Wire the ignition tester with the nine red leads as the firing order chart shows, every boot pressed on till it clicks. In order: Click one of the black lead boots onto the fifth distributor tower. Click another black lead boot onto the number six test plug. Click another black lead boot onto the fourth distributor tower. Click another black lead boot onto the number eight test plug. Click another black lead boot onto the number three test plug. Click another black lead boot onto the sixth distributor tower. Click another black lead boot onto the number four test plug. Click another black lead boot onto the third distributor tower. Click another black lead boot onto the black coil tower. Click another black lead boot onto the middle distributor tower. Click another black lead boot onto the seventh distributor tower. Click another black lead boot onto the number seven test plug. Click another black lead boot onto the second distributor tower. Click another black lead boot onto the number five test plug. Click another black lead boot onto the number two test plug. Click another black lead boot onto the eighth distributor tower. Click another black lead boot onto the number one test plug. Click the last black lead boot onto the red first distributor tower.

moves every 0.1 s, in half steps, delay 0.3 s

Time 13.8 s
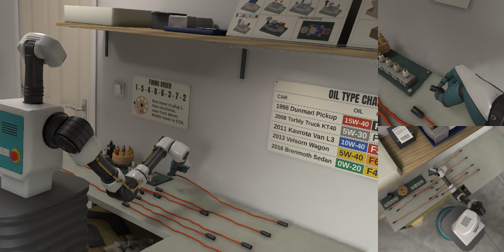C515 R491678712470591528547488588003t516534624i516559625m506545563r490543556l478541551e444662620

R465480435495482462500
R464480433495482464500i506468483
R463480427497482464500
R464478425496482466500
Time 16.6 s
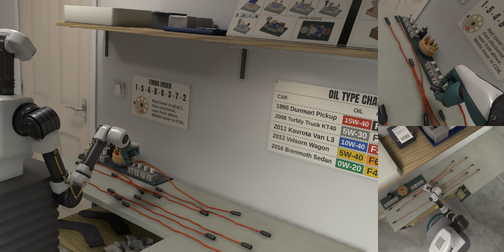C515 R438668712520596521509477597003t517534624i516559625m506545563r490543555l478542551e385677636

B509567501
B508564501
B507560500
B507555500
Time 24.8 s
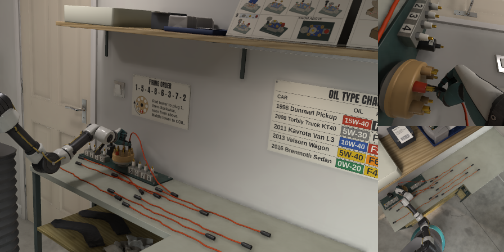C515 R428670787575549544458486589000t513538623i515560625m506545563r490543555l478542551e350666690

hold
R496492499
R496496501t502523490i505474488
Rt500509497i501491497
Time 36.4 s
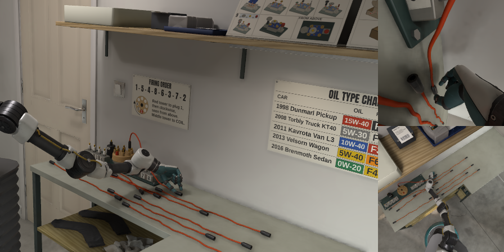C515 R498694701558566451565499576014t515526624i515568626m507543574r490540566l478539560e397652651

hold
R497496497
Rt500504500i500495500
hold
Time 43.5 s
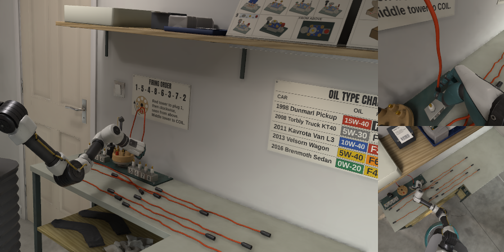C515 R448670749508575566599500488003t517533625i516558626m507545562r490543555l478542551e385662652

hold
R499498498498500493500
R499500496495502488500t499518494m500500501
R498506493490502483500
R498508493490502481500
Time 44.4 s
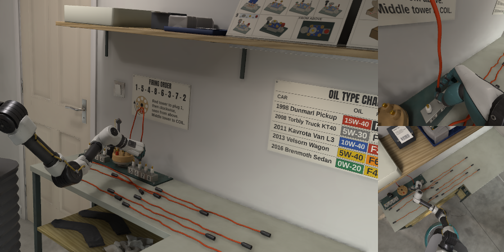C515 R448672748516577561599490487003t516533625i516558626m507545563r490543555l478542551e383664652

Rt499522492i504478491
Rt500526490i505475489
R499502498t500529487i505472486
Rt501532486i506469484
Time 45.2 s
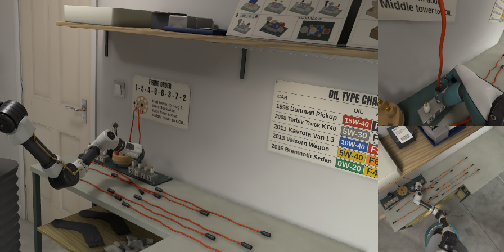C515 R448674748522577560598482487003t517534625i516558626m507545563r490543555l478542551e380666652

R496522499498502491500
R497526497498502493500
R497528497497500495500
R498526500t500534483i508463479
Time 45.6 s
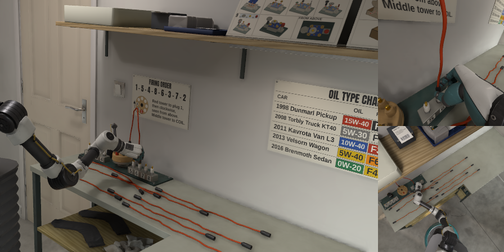C515 R448675748524576560597479487002t517534624i516558626m507545563r490543555l478542551e379666651

hold
Rt498532484
hold
hold
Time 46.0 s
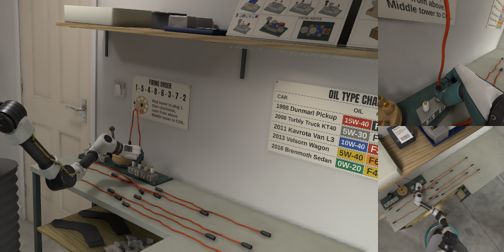C515 R447676748528575560596474487001t519536624i516560626m507545563r490543555l478542551e378667651

hold
R498512500499502506500t497531485
R499504498498502510500
R500494500497500512500
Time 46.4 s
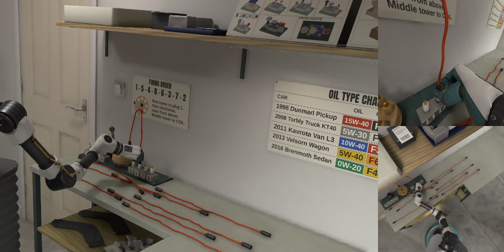C515 R448677748528575560596474487001t519537623i515560626m507545563r490543555l478542551e378667651

R498488500499500510500
R498488500
Rt498532485i508461478
R497490497
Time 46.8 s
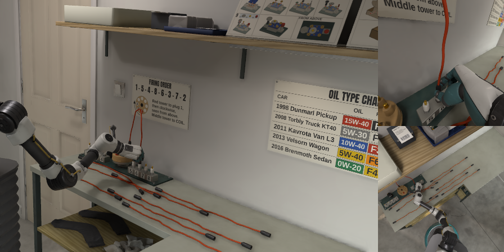C515 R448676748525576560597478487001t518536624i515560626m507545563r490543555l478542551e379667651

R497490497
hold
hold
hold
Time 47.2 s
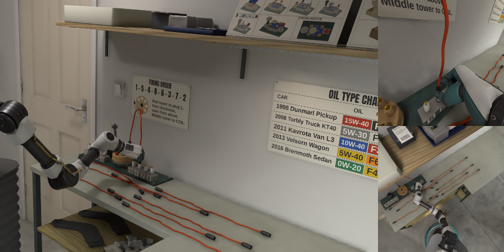C515 R448676748523577560597481487002t516535624i516559626m507545563r490543555l478542551e379666652

hold
hold
hold
R497496497t500534484
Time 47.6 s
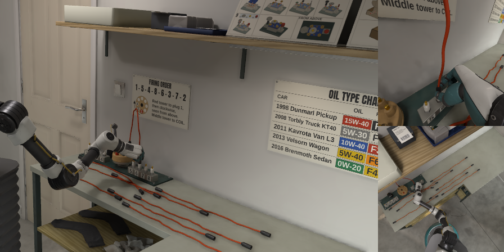C515 R448676748523577560597481487002t515535624i516559626m507545563r490543555l478542551e379666651

R496498499t500526489i506470485
R496500499t500509497i502489496
Rt500499500i500501500
Rt500497500i500503500
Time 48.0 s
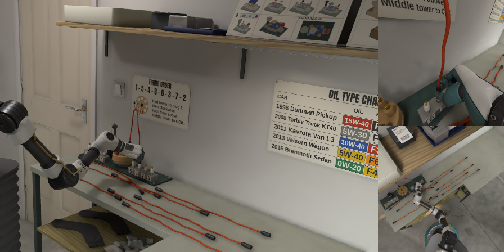C515 R448676748523577560597481487002t515535624i516558626m507545563r490543555l478542551e379666651

Rt500495500i500504500
Rt499492500i499507499m500498503r500498504l501499504
Rt500495500m500499504l500499503
R499496498t500498500i500502499m499499507r500498507l501498505
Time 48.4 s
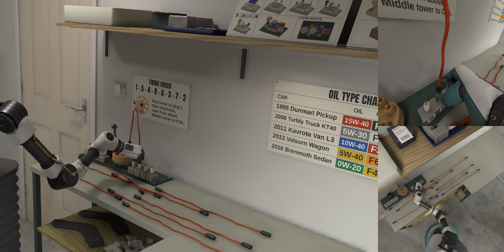C515 R447676748524576560597481487005t515533624i515561626m507545563r490543555l478542551e379666652

Rm500500504r500499504l500499503
R497494495m500500502r500500504
R494490490m500500502r500500502l500500502
R492484482r500500502
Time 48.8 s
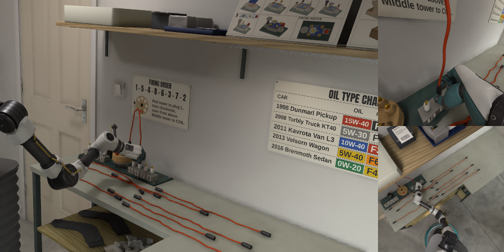C515 R447676748523576560597481487014t515527624i515568625m507544567r490541560l478540554e379666652

R489478472t500499500i500501500m500500502r500500502l501500502
R479470453m500500502
R466462438500496500500m500500502r500499501l501500501
R446464439498488501500m500500502l500500501
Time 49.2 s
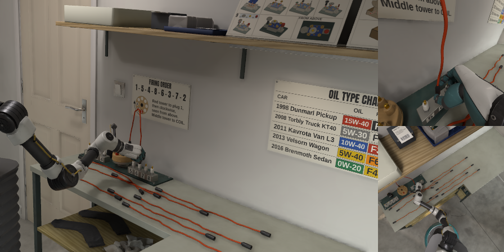C515 R447675746524576560597481487013t515527624i515567625m507543571r490541564l478539557e380667650

R425474454497480503500m500500502
R408490489497472505500
R399500524497468505500
R397506546495464505500
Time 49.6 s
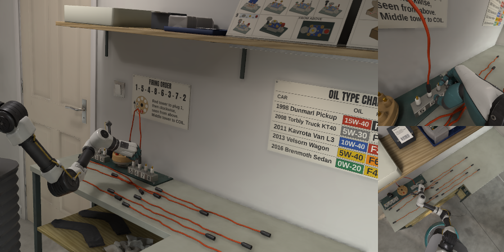C515 R441669736522577561598481490015t515526624i515568625m507543573r490540566l479539559e383668638

R399508555494460507500
R406508554496458507500
R413508550496460507500
R413506548497460505500
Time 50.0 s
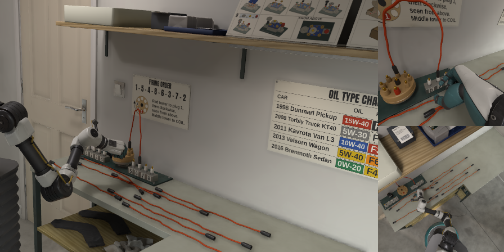C515 R422669738507579561598484510014t515526624i515568625m507543574r490540566l478539559e376673637

R413506548497460505500
R413506550497460505500
R410508551494460507500
R408508553494460507500
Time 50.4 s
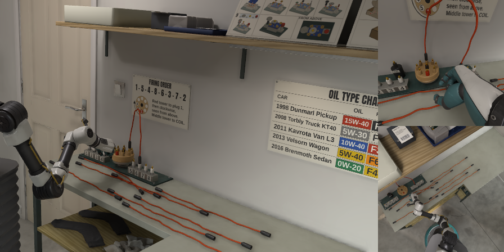C515 R403671749486581558592489537014t515526624i515568625m507543574r490540566l478539559e366675644

R406508554496460507500
R405512556497462505500
R409520557497466505500
R424538557497470505500
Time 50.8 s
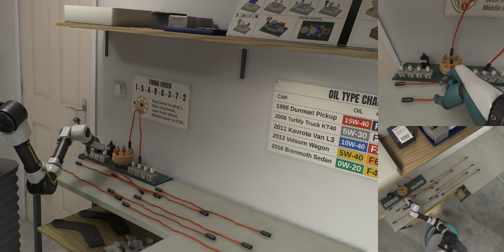C515 R385674759468582548579494561014t515526624i515568625m507543574r490540566l478539559e357675653

R445554552499476504500
R474552537500486502500
R497540520
R504520507
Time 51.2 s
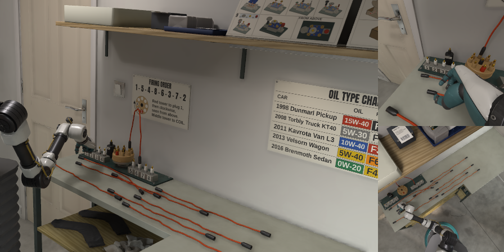C515 R367678770455581537562499578014t515526624i515568625m507543574r490540566l478539559e348672663

R502506499
hold
hold
hold
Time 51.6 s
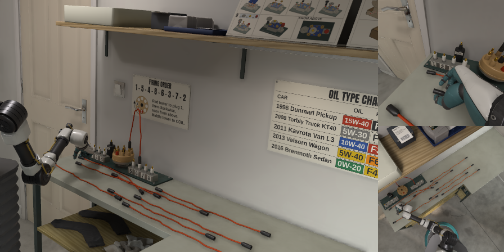C515 R365687775452581533557500582014t515526624i515568625m507543574r490540566l478539559e347670666

hold
hold
R498498500
hold
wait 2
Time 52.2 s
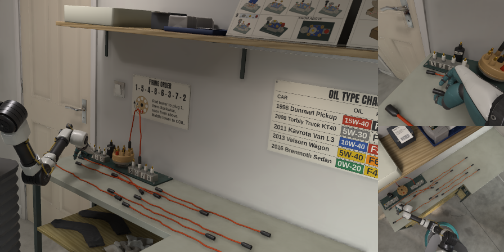C515 R365687775452581534557500582014t515526624i515568625m507543574r490540566l478539559e347670665

R501506502
R504518507
R506526510
R504528507
R501526502
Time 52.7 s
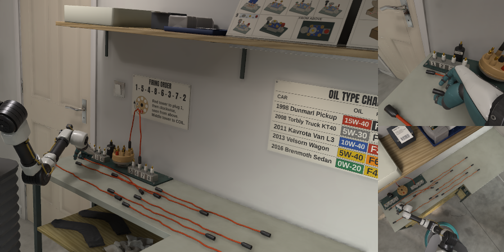C515 R365689776452581534557500582014t515526624i515568625m507543574r490540566l478539559e348670666

R500522500500500500500
R498516500
R499510498
R497506497
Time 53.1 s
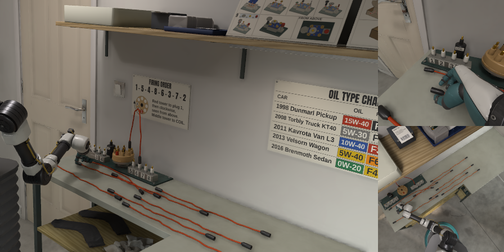C515 R366695777452581534557500582014t515526624i515568625m507543574r490540566l478539559e348670666

hold
hold
R498500500t499504500i499496500
hold
Ri500496500
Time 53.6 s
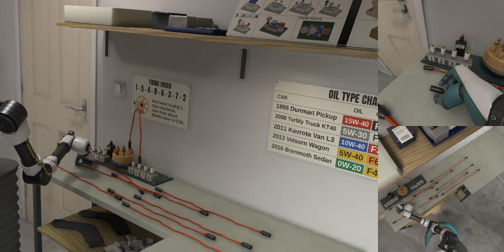C515 R366697777452581534557500582014t516527624i515568625m507543574r490540566l478539559e348670666

Rt499504500i500495500
Rt499504500
Rt499504500i501495500
Rt499505500i501495500
Rt499505500i501495500
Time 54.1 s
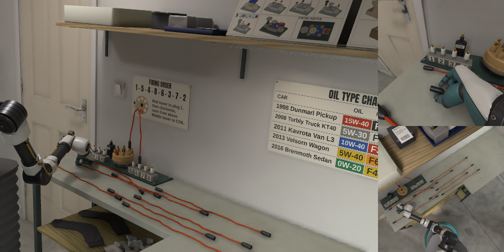C515 R366697777452581534557500582009t516530624i515564625m507543574r490540566l478539559e349670666

Rt499504499i500497499
Rt499511496i501491496m500500498r500501498l501500499
Rt500517494i502485494m500500497r500500497l501500497
Rt500518493i503484494m500500497r500500497
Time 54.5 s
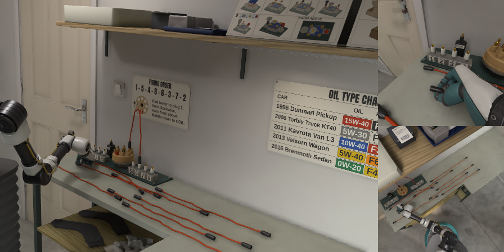C515 R366697777452581534557500582005t516532625i516560626m507543574r490540566l478539559e349670666

R496496499m500500497r500500497l501500497
R497488497t500517494i503484494m500500497r500500497
R499482498t500514496i502486495m500500497r500500497l500500498
R498478500t500508498i501491497m500500497r500500497l500500498
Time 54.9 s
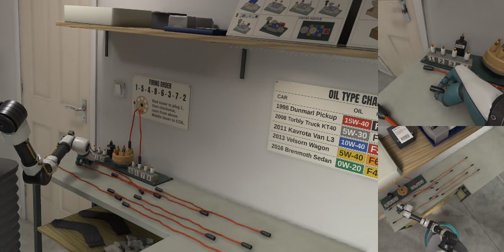C515 R366697777452581534557500582003t517534624i516559625m507544571r490540563l479540557e349670666

R498482500t500507498i500493498m500500497l500500498
Ri501493498m500500497r500501498l500501498
Rt501508498m500500497
R498494500m500501498l500501499
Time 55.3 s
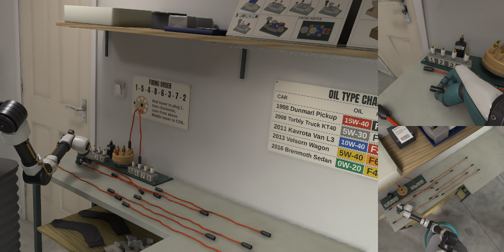C515 R366695777452581533557500582003t516533624i516559625m507544568r490540560l479540554e348670666

Rr500501499l500501499
hold
hold
R497486497499498496500t501512496i502488496r499501500
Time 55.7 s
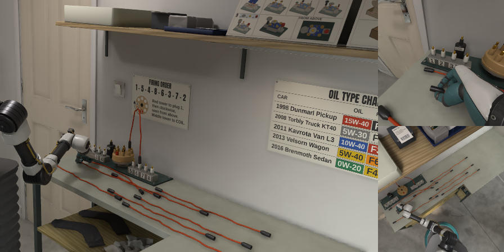C515 R366694777452581533557500582003t516533624i516559625m507544564r490541558l478541552e348670666

R497472497499496489500t502516494i503484494r499501499
R498454500499490481500m500500499
R500444498499486473500t502516495i503483494r500501499
R503442497498484467500i502483494
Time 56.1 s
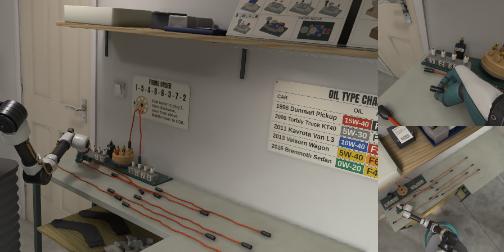C515 R366693777453582533556499583003t516534624i516559625m507545564r490542557l478541552e348670666

R505448495497484464500
R510452494497482464500
R515456491497482464500
R517460490497482462500
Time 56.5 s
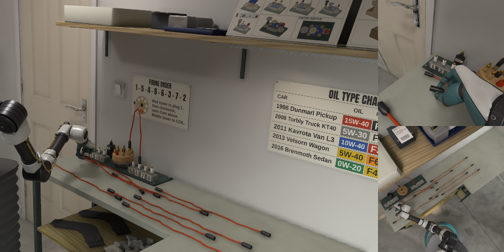C515 R367683777466590528548490587003t516534624i517559626m507545563r490543556l478541551e347668669

R519464490497482462500
R519468490497482464500
R519470490497484464500
R519472490497484464500
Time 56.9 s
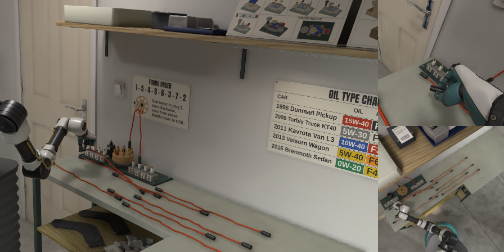C515 R371676775487596523533482593003t516534624i516559625m507545563r490543556l478541551e345666672

R519472490497482462500
R519474488497482462500
R519476488497484464500
R521476489497484464500
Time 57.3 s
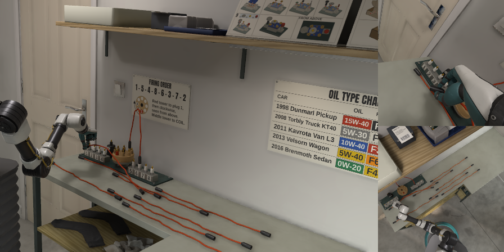C515 R376671774508597521517478596003t516534624i516559625m507545563r490543556l478541551e345665674

R523478491497482464500
R525478492497482462500
R525480492497482462500
R526480494497484464500
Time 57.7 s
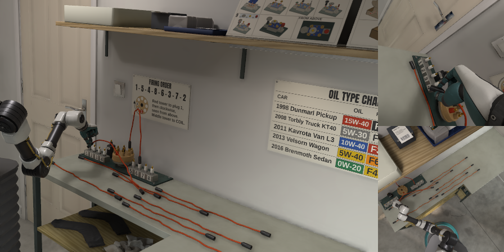C515 R382666772530593521500478597003t517534624i516559625m507545563r490543556l478541551e344665674

R528480497497484464500
R531482502497484464500
R531484506497482462500
R534486513497482464500
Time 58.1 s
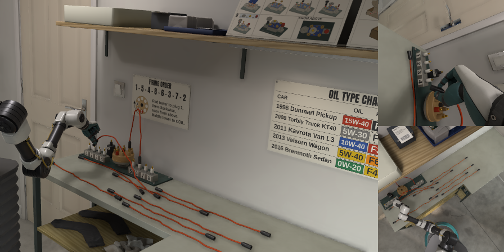C515 R388663771549584524483482597003t517534624i516559625m507545563r490543556l478541551e345665673

R537488518499482465500
R539494526499482465500
R542500536499484465500
R553506551499488473500
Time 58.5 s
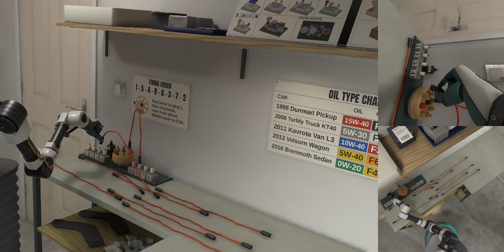C515 R396660773565570529468490594003t517534624i516559625m507545563r490543556l478541551e348665673

R565508560498492483500
R568510557t500520493i503480492
R565512545t501523491i504477490
R548512529t501526489i505474487
